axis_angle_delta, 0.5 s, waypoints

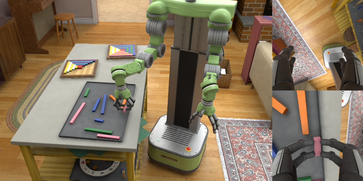R 539 -205 841, -3 12 -99, -24 96 12, 13, tips 18 -15 129, 18 14 130, -18 14 130, -18 -15 130. L 473 256 833, 0 0 -100, -19 -98 0, 126, tips 18 74 147, 18 -74 147, -18 -74 147, -18 74 147. Base. Camera 1644 415 1848, -74 -36 -57, -43 90 -2

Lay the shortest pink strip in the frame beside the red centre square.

right position: -4.6 -9.5 4.3; rotation: -0.10 -0.01 -1.00 12.9; gripper: 0.0; thumb: 0.0 0.3 -0.1; index: 0.0 -0.6 -0.2; middle: 0.0 -0.7 -0.3; ring: 0.0 0.7 -0.3
left position: 0.0 0.0 0.0; rotation: -0.90 -0.42 0.10 0.1
base: 0.0 0.0 0.0
